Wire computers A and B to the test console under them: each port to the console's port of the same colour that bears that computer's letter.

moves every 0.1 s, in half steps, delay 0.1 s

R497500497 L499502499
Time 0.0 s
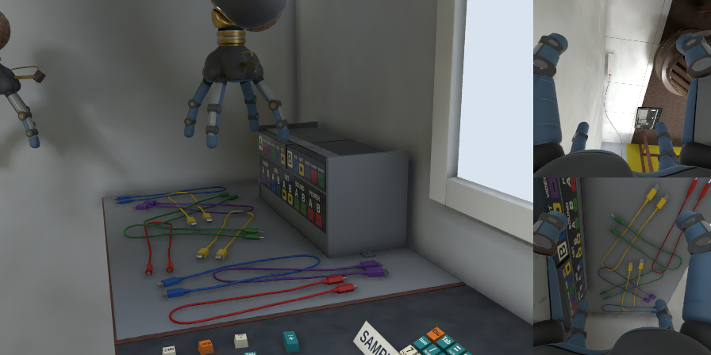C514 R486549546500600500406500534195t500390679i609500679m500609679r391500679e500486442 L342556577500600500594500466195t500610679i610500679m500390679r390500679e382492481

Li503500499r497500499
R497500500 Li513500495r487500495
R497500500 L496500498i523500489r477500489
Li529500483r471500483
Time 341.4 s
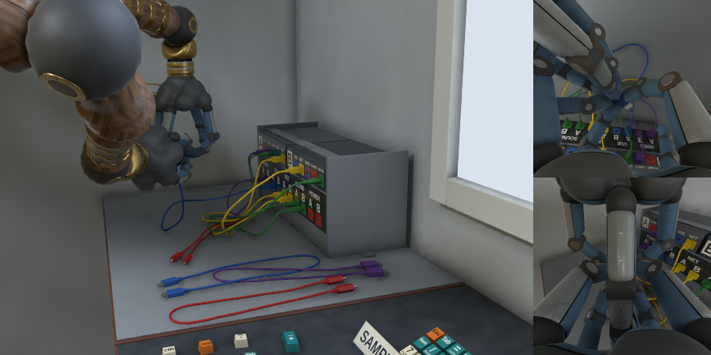C514 R456562546527517595565570469005t500488679i513500680m500513680r486500680e462505387 L458564554500600500404500527012t500516662i615500677m499484662r385500677e409477460

R500498500t500512494i483500490m500481489r518500490 L499498496t500502500m501498500
Rt500509495i488500493m500484491r514500492 L499498496t500502500m501497500
R500498497i488500493 L500496497t500504500i504500498m500496500r496500498
Rt500509495i487500493 L501486504i506500497r494500498
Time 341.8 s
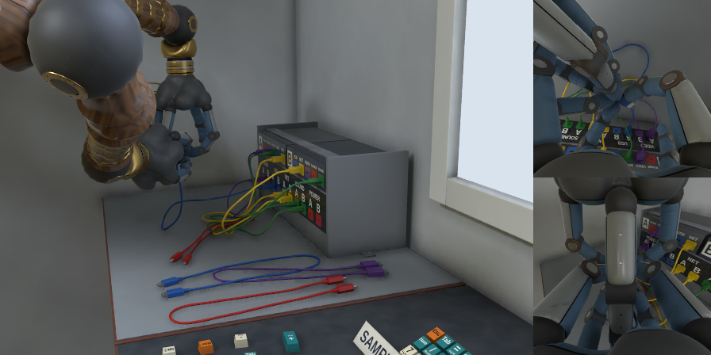C514 R456562547527517595565570469001t500490679i510500678m500510679r488500679e462504387 L458564554500600500404500527016t500518662i615500677m500482662r385500677e408477460

Rr515500492 L503474511i516500492r483500491
L504464518t500501500i517500490m500499501r480500488
Rt500510494i487500492m500483490r515501491 L505456523i516500489m500499501r481500488e530472543
Ri486500491 L508442528i515500489r486500490
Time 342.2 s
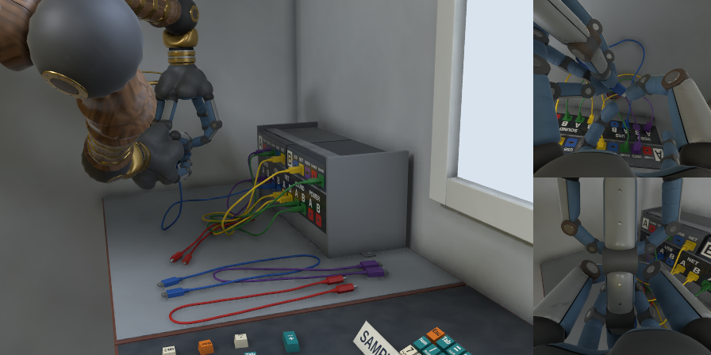C514 R456562547527517595565570469001t500489679i510500678m500510679r489499679e462504387 L459557557500600500404500527022t500521662i632500668m500479662r367500667e410475462

Rr516501490 L508430531t500501500r492500493
L509428533i507500494r496500496
L508434531r497500497e531460556
L507450524e526468547
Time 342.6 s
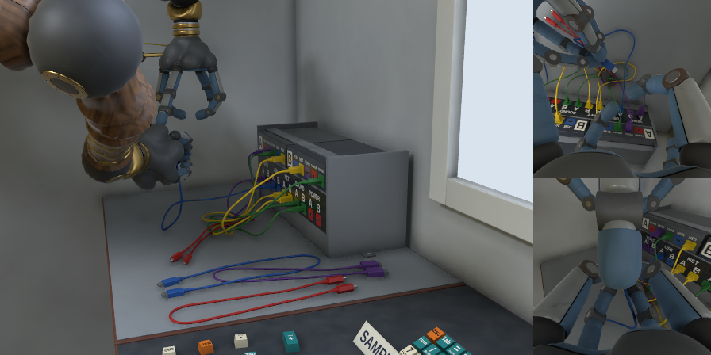C514 R456562547527517595565570469001t500490679i510500678m501510679r489500679e462504387 L461543565500600500404500527024t500522662i644500659m500479663r356500659e413468467

L505466517
L503484506
L499494499i501500500
hold
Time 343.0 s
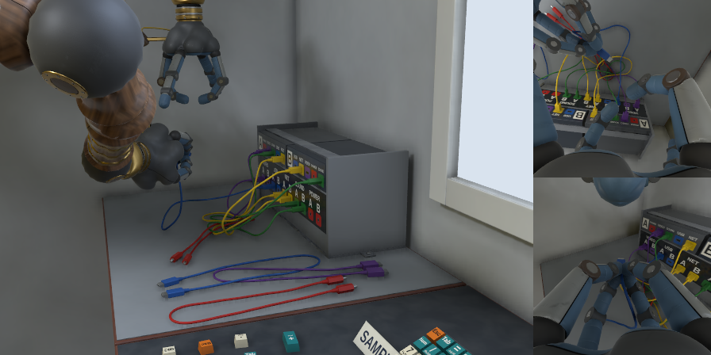C514 R456562547527517595565570469001t500490679i510500678m501510679r489500679e462504387 L462536568500600500404500527024t500522662i645500658m500479663r355500658e415463471

hold
R500502506501514499500 L500484497
R501504516502530496500 L502464496
R501508524503544494500 L504446496500496500500
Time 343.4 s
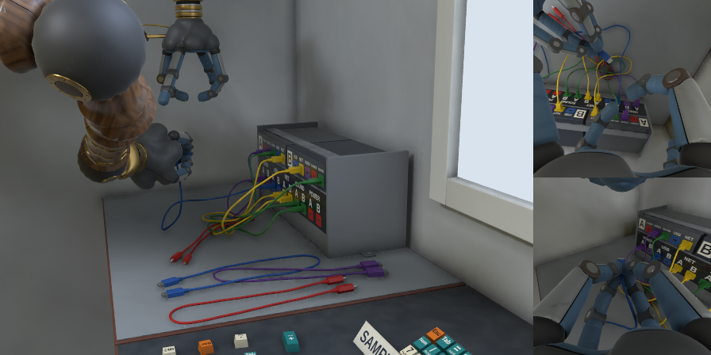C514 R457562548534516593563570465001t500490679i510500678m501510679r489500679e463505389 L462533568500600500404500527024t500522662i646500657m500479663r355500658e415462471

R504510530502556493500 L507436493499490499500t500499500m500501500e509464527
R504512533502562493500 L513450490500480500500t500499499i499500501m500503498r501500501e512472530
R505512534502564493500 L514476489500470500500t500499500i500499500m500501500r499500500
R509512533502564493500 L510494490500478500500i500500499
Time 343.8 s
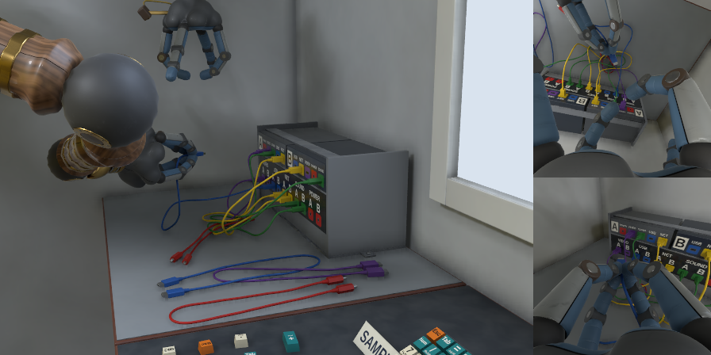C514 R459563553563513576550568446001t500489679i510500678m501510679r489500679e461521410 L464523567500600500402500519022t500521662i646500658m500480662r355500658e414456472

R512512533502564493500 Lm500499501
R526514536502558493500
R544514538503550494500 Li505500496
R562512532502532496500 Li505500496
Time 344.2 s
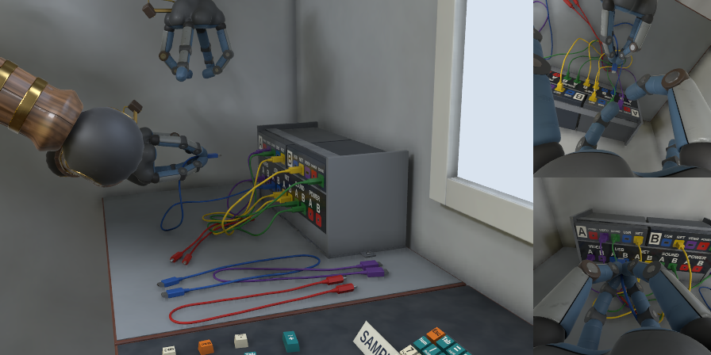C514 R464565561591509541525567430001t500489679i510500678m501510679r489500679e448538438 L465522567500600500400500509021t500521662i642500661m500480663r354500657e414457471

R572512526
R573508521500504500500 Li502500498
R568506518
R553506515
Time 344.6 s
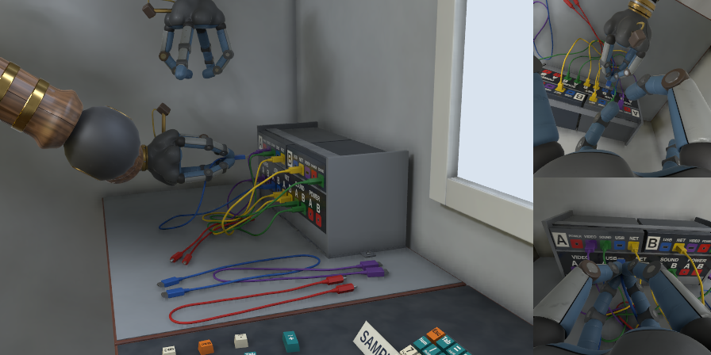C514 R481568567596508527515567427001t500489679i510500678m501510679r489500679e444539449 L465522566500600500400500510022t500521662i646500658m500480663r354500657e414457471

R538504511
R521502505 L499500499
hold
hold
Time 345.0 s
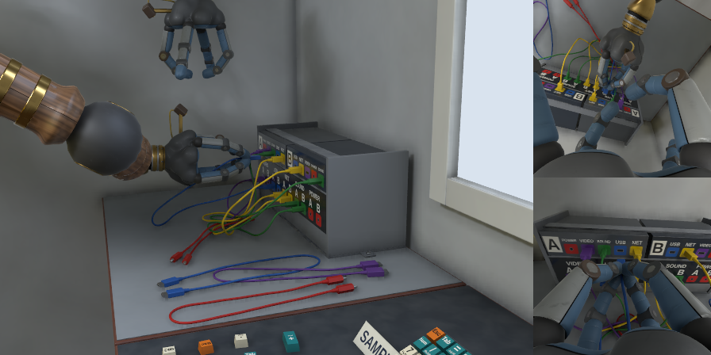C514 R488569570596508527515567427001t500489679i510500678m501510679r489500679e445538450 L465522567500600500400500510022t500521662i646500658m500480663r354500657e414457471

hold
R500500497
hold
R511500500500498500500
R527500505499496499500
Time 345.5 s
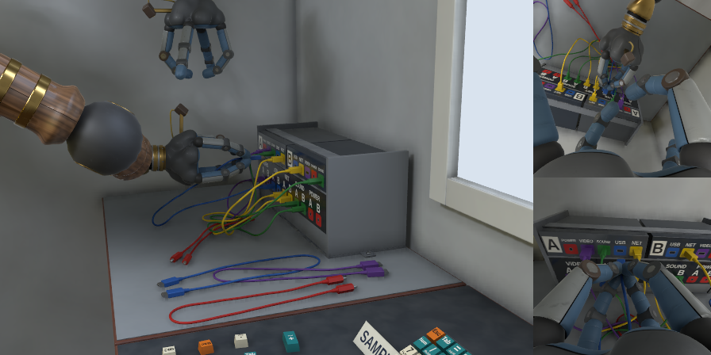C514 R489569570596508527515567427001t500489679i510500678m501510679r489500679e445537450 L465522567500600500400500510022t500521662i646500658m500480663r354500657e414456471

R534500506
R531502506497496500500
R521500505
R513500502
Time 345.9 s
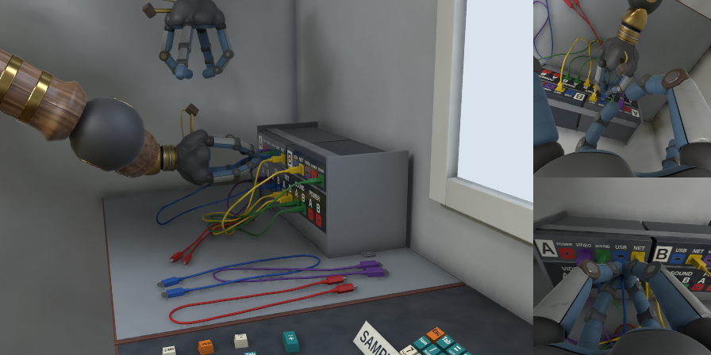C514 R494569572595508529517566427001t500489679i510500678m501510679r489500679e446536450 L465522567500600500400500510022t500521662i646500658m500480663r354500657e414457471

R507500499
R507500499
R511500500
R513500502
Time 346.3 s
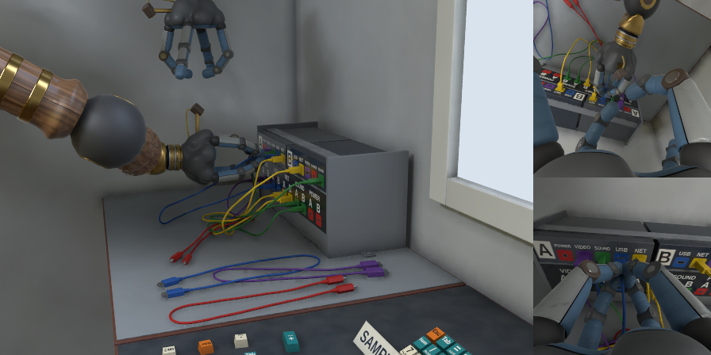C514 R497569573595508530518565426001t500490679i510500678m501510679r489500679e447535450 L465522567500600500400500510022t500521662i646500658m500480663r354500657e414457471

hold
hold
R513498499513500505500
R516498499520500506500t500515491i478500486m499475484r523500485
